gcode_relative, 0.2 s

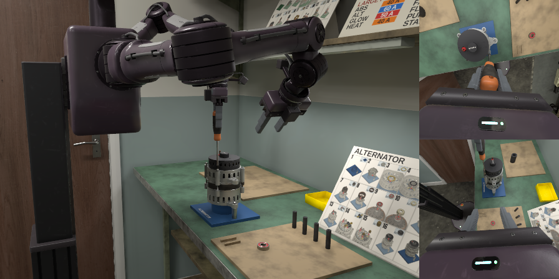R 431 -271 366, 0 71 -71, 100 0 0, 50. L 415 14 344, 0 0 -100, -29 -96 0, 33. Base. Camera -87 -1055 494, 40 90 -17, 91 -40 0

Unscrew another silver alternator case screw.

T1 G91 G1 X0.1 Y0.3 Z0.1
T2 G91 G1 X0.0 Y0.0 Z0.0 A-0.1 B0.0 C24.6 S23.2
